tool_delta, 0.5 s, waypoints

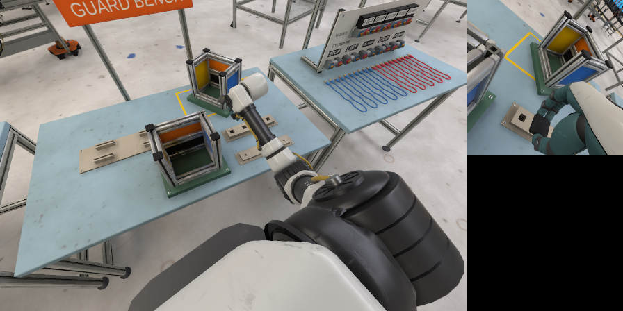R 7 556 599, 0 100 0, -42 0 91, 27, tips 15 26 124, 23 67 125, 6 68 125, -10 43 56, -22 42 51. Base. Head -35 55. Camera 766, 0 82 57, 100 0 0

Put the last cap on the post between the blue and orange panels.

R602536436499500501485t501513497i499492498m500495497r500500500l500500500 B500501500 E500500
